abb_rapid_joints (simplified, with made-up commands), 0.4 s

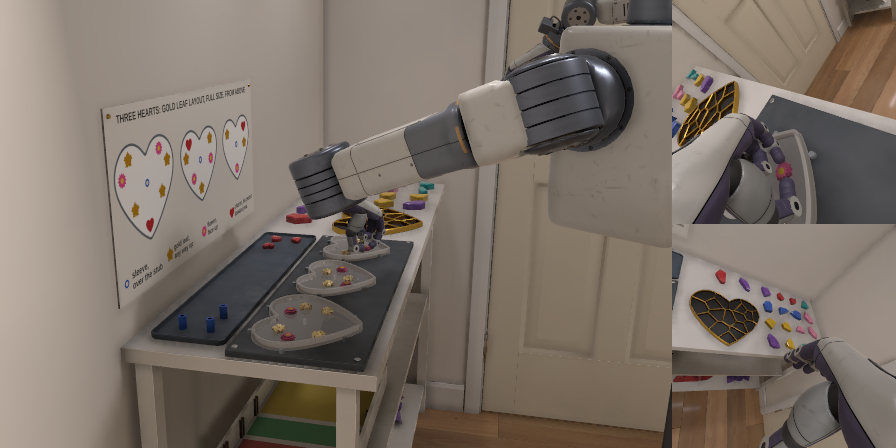R joints 9 118 -5 117 99 -48 30, 472 -409 295, 0 0 -100, 100 0 0, 96, tips 15 -12 123, 21 106 124, 4 106 125, -13 107 122, -28 104 102. L joints 67 13 -79 61 95 -58 -50, 600 -39 5, 0 0 -100, -4 100 0, 8, tips 18 -30 106, 18 -62 107, 6 -43 71, -10 -41 63, -22 -39 57. Torso joints 683. Base. Camera -324 968 456, 68 -68 -27, -70 -71 0
T_ROB_R: MoveAbsJ [8.6,118.0,-5.3,117.4,98.9,-47.5,30.0], v10, fine, tool0;
T_ROB_R: g_MoveTo 96.0;
T_ROB_R: Set_thumb [14.9,-12.0,123.1];
T_ROB_R: Set_index [21.1,105.6,124.2];
T_ROB_R: Set_middle [3.9,106.3,125.3];
T_ROB_R: Set_ring [-12.5,106.7,121.6];
T_ROB_R: Set_little [-28.1,104.4,102.2];
T_ROB_L: MoveAbsJ [66.8,13.2,-78.8,60.9,95.3,-57.5,-50.5], v10, fine, tool0;
T_ROB_L: g_MoveTo 8.1;
T_ROB_L: Set_thumb [17.5,-29.7,106.1];
T_ROB_L: Set_index [17.8,-62.3,107.5];
T_ROB_L: Set_middle [6.4,-43.4,70.7];
T_ROB_L: Set_ring [-9.5,-40.5,62.8];
T_ROB_L: Set_little [-21.7,-39.4,57.0];
Set_torso [682.8];
Set_base [0.0,0.0,0.0];

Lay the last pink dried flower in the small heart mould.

T_ROB_L: MoveAbsJ [66.2,12.9,-78.7,60.2,95.3,-57.2,-51.5], v20, fine, tool0;
T_ROB_L: g_MoveTo 7.0;
T_ROB_L: Set_thumb [17.5,-29.5,105.7];
T_ROB_L: Set_middle [6.4,-43.4,70.6];
T_ROB_L: Set_ring [-9.6,-40.4,62.8];
T_ROB_L: Set_little [-21.5,-39.4,56.9];
Set_base [-0.1,-0.1,0.0];
